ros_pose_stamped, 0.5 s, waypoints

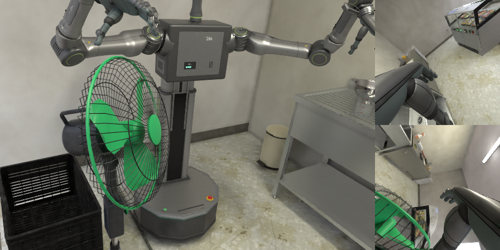R 693 -534 1405, 70 -23 -68, 54 80 28, 114, tips 18 -28 138, 25 140 139, 5 141 139, -15 141 134, -33 137 112. L 689 495 1333, 0 0 -100, -100 0 0, 114, tips 18 13 147, 25 -124 148, 5 -124 149, -15 -125 145, -33 -123 122. Camera 1526 -752 1567, -80 41 -44, 42 90 8
right_pose: {position: {x: 0.6927, y: -0.5336, z: 1.4053}, orientation: {x: 0.319, y: 0.859, z: 0.015, w: 0.399}}
right_gripper: {position: 0.1142}
right_thumb: {thumb_x: 0.0181, thumb_y: -0.0281, thumb_z: 0.1376}
right_index: {index_x: 0.0249, index_y: 0.1401, index_z: 0.1387}
right_middle: {middle_x: 0.0046, middle_y: 0.1407, middle_z: 0.1393}
right_ring: {ring_x: -0.0149, ring_y: 0.1410, ring_z: 0.1344}
right_little: {little_x: -0.0333, little_y: 0.1370, little_z: 0.1121}
left_pose: {position: {x: 0.6886, y: 0.4949, z: 1.3330}, orientation: {x: 0.707, y: -0.707, z: -0.001, w: 0.000}}
left_gripper: {position: 0.1142}
left_thumb: {thumb_x: 0.0179, thumb_y: 0.0126, thumb_z: 0.1470}
left_index: {index_x: 0.0251, index_y: -0.1241, index_z: 0.1484}
left_middle: {middle_x: 0.0047, middle_y: -0.1245, middle_z: 0.1491}
left_ring: {ring_x: -0.0149, ring_y: -0.1252, ring_z: 0.1447}
left_little: {little_x: -0.0334, little_y: -0.1230, little_z: 0.1224}

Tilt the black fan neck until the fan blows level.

right_pose: {position: {x: 0.6729, y: -0.5485, z: 1.3848}, orientation: {x: 0.330, y: 0.923, z: 0.091, w: 0.177}}
right_thumb: {thumb_x: 0.0181, thumb_y: -0.0289, thumb_z: 0.1374}
right_index: {index_x: 0.0250, index_y: 0.1400, index_z: 0.1390}
right_middle: {middle_x: 0.0046, middle_y: 0.1410, middle_z: 0.1393}
right_ring: {ring_x: -0.0150, ring_y: 0.1414, ring_z: 0.1337}
right_little: {little_x: -0.0334, little_y: 0.1378, little_z: 0.1113}
left_pose: {position: {x: 0.6887, y: 0.4948, z: 1.3329}, orientation: {x: 0.707, y: -0.707, z: -0.001, w: 0.000}}
